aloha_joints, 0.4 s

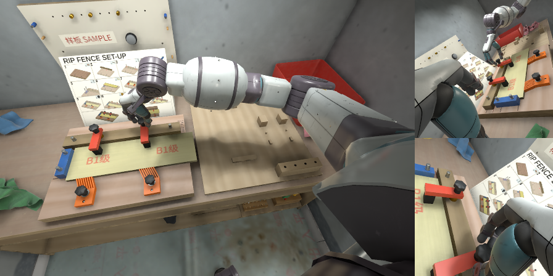R joints 72 38 -67 111 44 -70 36, 675 -25 133, 1 -2 -100, 86 52 -1, 37, tips 21 29 153, 34 87 155, 9 86 154. L joints 84 77 -74 79 144 -74 -87, 636 511 242, 9 -33 -94, -22 91 -35, 119, tips 21 14 152, 30 -130 154, 6 -130 154. Torso joints 528. Base. Head -27 54. Camera 143 -34 655, 53 -27 -81, -46 -89 0
[1.471, 1.342, -1.296, 1.372, 2.512, -1.293, -1.521, 1.00, 0.021, 0.014, 0.152, 0.030, -0.130, 0.154, 0.006, -0.130, 0.154, 1.264, 0.669, -1.167, 1.942, 0.774, -1.226, 0.630, 0.31, 0.021, 0.029, 0.153, 0.034, 0.087, 0.155, 0.009, 0.086, 0.154, 0.528, 0.000, 0.000, 0.000, -0.478, 0.937]

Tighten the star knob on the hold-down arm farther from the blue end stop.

[1.471, 1.341, -1.296, 1.370, 2.512, -1.294, -1.521, 1.00, 0.021, 0.014, 0.152, 0.030, -0.130, 0.154, 0.006, -0.130, 0.154, 1.357, 0.696, -1.226, 1.779, 1.331, -1.027, -0.201, 0.31, 0.022, 0.029, 0.153, 0.034, 0.087, 0.155, 0.009, 0.086, 0.154, 0.528, 0.000, 0.000, 0.000, -0.477, 0.937]
